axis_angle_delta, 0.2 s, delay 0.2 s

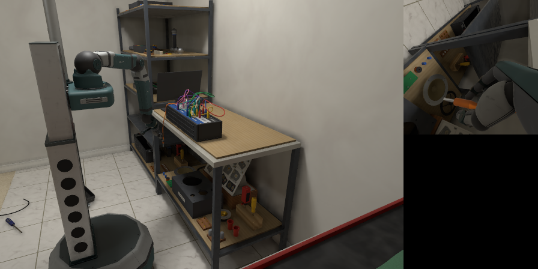R 489 352 653, 51 -17 -84, 19 98 -9, 12, tips 15 28 124, 15 65 125, 6 44 74. Base. Camera -4 -1337 1339, 40 85 -35, 90 -43 0

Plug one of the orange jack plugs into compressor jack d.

position: 0.5 0.2 -0.2; rotation: -0.21 -0.70 0.69 1.1; thumb: 0.0 0.0 0.0; index: 0.0 0.0 0.0; middle: 0.0 0.0 0.0
base: 0.0 0.0 0.0
